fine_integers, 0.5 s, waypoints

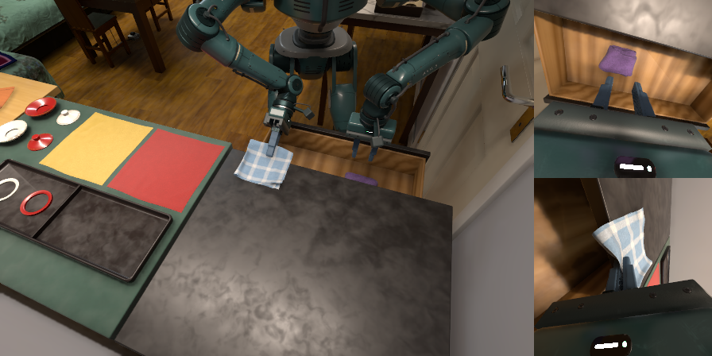R 479 -159 771, 81 -28 -52, 49 -18 85, 3. L 507 100 792, 1 1 -100, -33 -94 -1, 34. Base. Camera 1061 -118 1414, -60 -6 -79, -3 100 -5
47943,-15862,77065,18055,12764,7211,293,50718,9997,79174,-30862,5264,-127,3434,0,0,0

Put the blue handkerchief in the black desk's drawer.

47669,-15761,77151,18080,12804,7181,29,58598,14684,86261,-31344,2207,-90,3434,-10,5,0
